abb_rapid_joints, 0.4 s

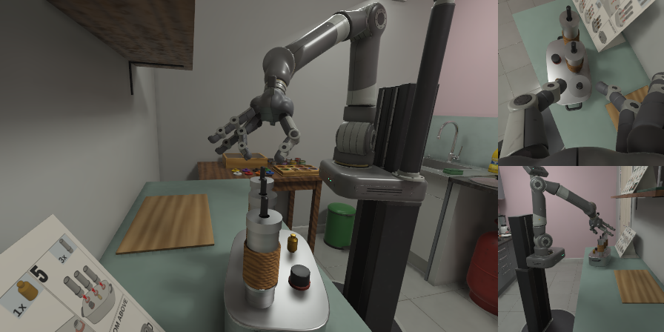R joints -51 -3 -20 125 31 45 0, 421 348 318, 14 59 -80, 98 -20 2, 53, tips 0 -39 176, 30 123 159, 0 38 178, -30 122 159. Torso joints 742. Base. Camera 446 896 419, 2 -97 -24, -100 -3 4
MoveAbsJ [-50.9,-3.1,-20.4,125.3,30.8,44.8,0.4], vmax, fine, tool0;
g_MoveTo 53.1;
Set_thumb [0.0,-38.6,175.6];
Set_index [30.3,122.6,158.9];
Set_middle [0.0,37.8,178.3];
Set_ring [-30.3,122.2,158.7];
Set_torso [742.5];
Set_base [0.0,0.0,0.0];

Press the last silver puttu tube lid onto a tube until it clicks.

MoveAbsJ [-50.7,-10.4,-26.0,129.5,24.4,49.3,-1.8], vmax, fine, tool0;
g_MoveTo 79.5;
Set_thumb [0.0,-52.7,175.8];
Set_index [30.3,124.6,156.9];
Set_middle [0.0,50.6,178.0];
Set_ring [-30.3,124.2,157.2];
Set_base [-0.1,0.0,0.0];
